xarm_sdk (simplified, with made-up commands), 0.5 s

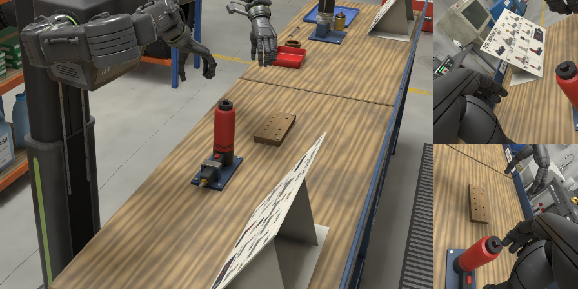R 319 61 292, 2 -1 -100, 50 87 0, 52, tips 13 7 104, 18 72 105, 3 72 105, -10 72 102, -24 74 92. L 399 278 283, 7 -16 -98, -67 73 -16, 72, tips 13 3 105, 18 -82 105, 4 -82 105, -10 -82 102, -23 -81 89. Base. Camera 1070 -1224 920, -41 77 -49, 87 48 4
right.set_servo_cartesian([319.2, 61.3, 291.9, 179.7, 1.2, 150.0])
right.set_gripper_position(550)
right.move_thumb(13.0, 7.0, 104.1)
right.move_index(17.6, 71.9, 105.1)
right.move_middle(3.1, 71.6, 105.3)
right.move_ring(-10.4, 71.7, 102.4)
right.move_little(-23.6, 73.9, 91.8)
left.set_servo_cartesian([399.0, 278.2, 282.6, -170.5, -3.1, -138.0])
left.set_gripper_position(759)
left.move_thumb(13.0, 2.9, 104.6)
left.move_index(17.7, -81.8, 105.5)
left.move_middle(3.5, -81.6, 105.4)
left.move_ring(-10.2, -82.0, 101.9)
left.move_little(-23.5, -81.2, 89.3)
base.move(0.0, 0.0, 0.0)

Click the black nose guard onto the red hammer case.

finish()
